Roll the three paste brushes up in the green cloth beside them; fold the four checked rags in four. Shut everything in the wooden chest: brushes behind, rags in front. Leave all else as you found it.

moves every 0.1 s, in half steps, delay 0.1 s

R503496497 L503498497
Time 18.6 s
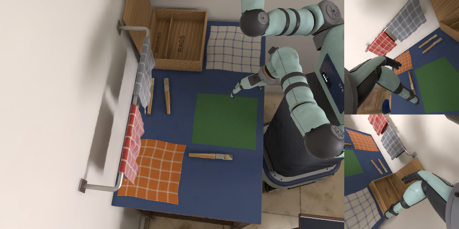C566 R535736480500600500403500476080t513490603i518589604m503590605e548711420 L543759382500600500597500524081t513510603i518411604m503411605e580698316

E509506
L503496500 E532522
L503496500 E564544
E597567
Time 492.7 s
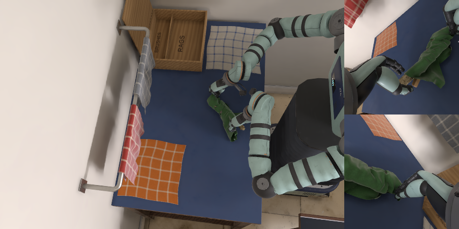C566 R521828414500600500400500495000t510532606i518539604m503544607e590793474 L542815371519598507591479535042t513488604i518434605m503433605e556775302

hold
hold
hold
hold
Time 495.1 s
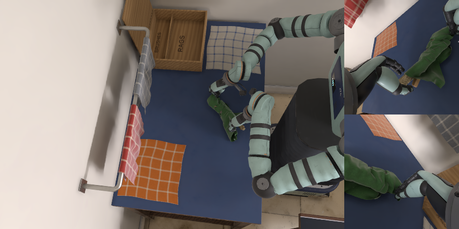C566 R521828414500600500400500495000t510532606i518539604m503544607e590793474 L542815371519598507591479535042t513488604i518434605m503433605e556775302

hold
L507492493500496500500t500496500i500504500m500504500
L510490487500492500500t500495500i500505500m500505500e491474489
L507492489t500495500i500505500m500505500
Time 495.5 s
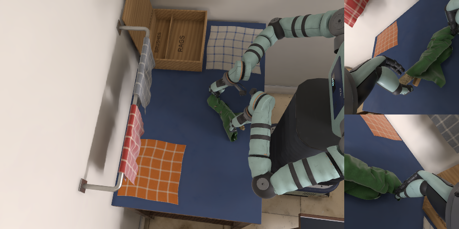C566 R521828414500600500400500495000t510532606i518539604m503544607e590793474 L543814370519598508590479538037t513485605i518436605m503436605e555772301

Lt500495500i500505500m500505500
Lt500496500i500505500m500505500
Lt500496500i500505500m500505500
Lt500496500i500505500m500505500
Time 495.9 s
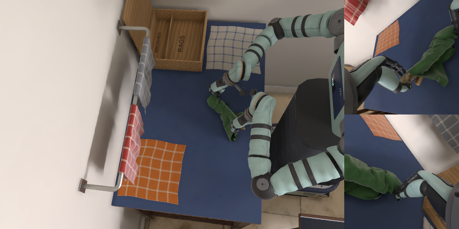C566 R521828414500600500400500495000t510532606i518539604m503544607e590793474 L543814370519598508590479538026t513480605i518442605m503442605e554771301

Lt500496500i500505500m500505500
Lt500495500i500505500m500505500
Lt500495500i500505500m500505500
Lt500495500i500505500m500505500
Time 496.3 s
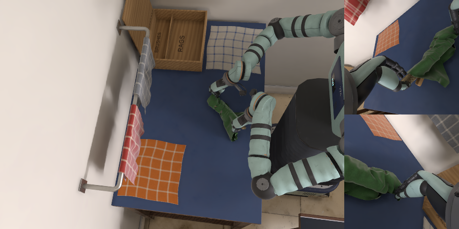C566 R521828414500600500400500495000t510532606i518539604m503544607e590793474 L543814370519598508590479538015t513475605i518448605m503448605e554771301

Lt500495500i500506500m500505500
Lt500495500i500506500m500506500
Lt499500500i500506500m500506500
Lt500496499i500503499m500502499
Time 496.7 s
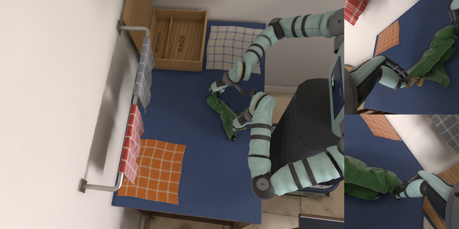C566 R521828414500600500400500495000t510532606i518539604m503544607e590793474 L543814370519598508590479538006t513472605i518454606m503453606e554771301

Lt500491497i500504498m500502498
Lm500500499
Lt500492498i500503499m500503499
Lt500496499
